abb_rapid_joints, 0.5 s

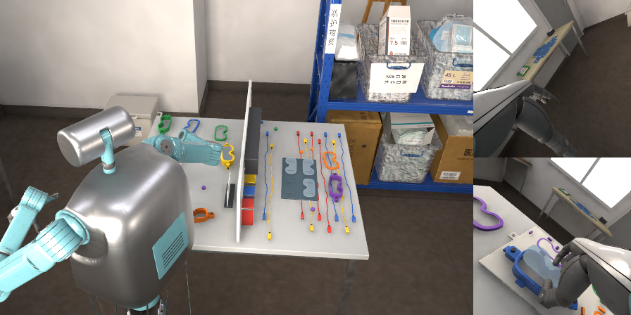R joints -28 54 28 72 102 -62 -70, 265 -575 47, -5 11 -99, 91 42 0, 20, tips 17 22 107, 17 70 108, 6 45 64. L joints 49 25 -58 131 21 -112 68, 401 85 233, 0 0 -100, -100 0 0, 96, tips 15 12 123, 21 -106 124, 4 -106 125. Torso joints 388. Base. Camera -811 863 1483, 35 -72 -60, -89 -45 1
T_ROB_R: MoveAbsJ [-27.8,54.0,27.9,72.1,102.4,-62.4,-70.4], vmax, fine, tool0;
T_ROB_R: g_MoveTo 20.2;
T_ROB_R: Set_thumb [16.6,22.3,106.8];
T_ROB_R: Set_index [17.0,69.8,107.9];
T_ROB_R: Set_middle [6.2,45.2,63.8];
T_ROB_L: MoveAbsJ [49.1,24.7,-58.4,131.0,21.3,-112.3,68.1], vmax, fine, tool0;
T_ROB_L: g_MoveTo 96.0;
T_ROB_L: Set_thumb [15.2,12.0,123.1];
T_ROB_L: Set_index [21.2,-105.7,124.2];
T_ROB_L: Set_middle [4.1,-106.2,125.3];
Set_torso [387.6];
Set_base [0.0,0.0,0.0];

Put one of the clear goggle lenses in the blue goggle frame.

T_ROB_R: MoveAbsJ [-27.2,53.6,27.3,71.5,102.1,-61.9,-70.7], vmax, fine, tool0;
T_ROB_R: g_MoveTo 5.0;
T_ROB_R: Set_thumb [16.6,27.3,104.6];
T_ROB_R: Set_index [18.1,63.1,104.9];
T_ROB_R: Set_middle [6.2,45.2,63.7];
